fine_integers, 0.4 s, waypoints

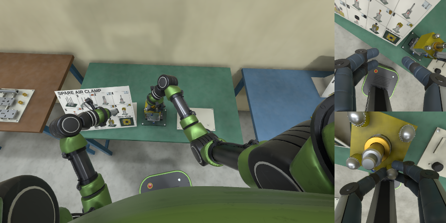R 523 -27 186, -1 0 -100, 16 -99 0, 6, tips 0 -12 144, 12 11 146, -12 12 146. L 442 203 341, 40 -2 -92, 29 -95 14, 39, tips 0 29 146, 12 -27 146, -12 -28 146. Base. Camera 95 -11 1001, 44 -8 -89, -19 -98 0
52317,-2713,18562,31308,2517,-84,637,0,-1203,14363,1151,1087,14553,-1152,1201,14560,44197,20319,34133,29564,4799,6144,3931,0,2880,14566,1152,-2737,14632,-1151,-2785,14647,0,0,0

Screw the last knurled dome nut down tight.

52398,-2730,18692,31189,-3405,27,0,0,1405,12865,1152,-935,13529,-1151,-875,13524,44189,20307,34133,29573,4800,6142,3987,0,2893,14571,1152,-2729,14623,-1152,-2859,14672,0,-16,-4
